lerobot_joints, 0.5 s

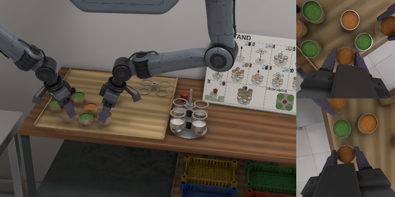R joints 2 15 -73 91 -17 -55 6, 157 96 66, 4 34 -94, 99 -11 0, 52. L joints 3 62 -80 108 0 -31 35, 175 236 65, 22 -27 -94, -78 -62 0, 52. Torso joints 708. Base. Camera -1400 -122 1057, 86 3 -51, 4 -100 2
{"right_j1.pos": 1.8, "right_j2.pos": 15.1, "right_j3.pos": -72.5, "right_j4.pos": 90.5, "right_j5.pos": -16.7, "right_j6.pos": -55.3, "right_j7.pos": 6.2, "right_grip.pos": 56, "left_j1.pos": 2.6, "left_j2.pos": 61.7, "left_j3.pos": -79.6, "left_j4.pos": 108.3, "left_j5.pos": -0.2, "left_j6.pos": -30.7, "left_j7.pos": 35.2, "left_grip.pos": 55, "t1.pos": 708.2, "forward.pos": 0.0, "left.pos": 0.0, "turn_left.pos": 0.0}

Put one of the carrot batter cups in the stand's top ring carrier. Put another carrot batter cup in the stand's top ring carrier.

{"right_j1.pos": -2.7, "right_j2.pos": 26.0, "right_j3.pos": -55.7, "right_j4.pos": 105.4, "right_j5.pos": -37.7, "right_j6.pos": -56.7, "right_j7.pos": 13.6, "right_grip.pos": 53, "left_j1.pos": 3.5, "left_j2.pos": 55.5, "left_j3.pos": -81.1, "left_j4.pos": 119.6, "left_j5.pos": 1.0, "left_j6.pos": -48.0, "left_j7.pos": 34.0, "left_grip.pos": 53, "t1.pos": 708.0, "forward.pos": 0.0, "left.pos": 0.2, "turn_left.pos": 0.0}
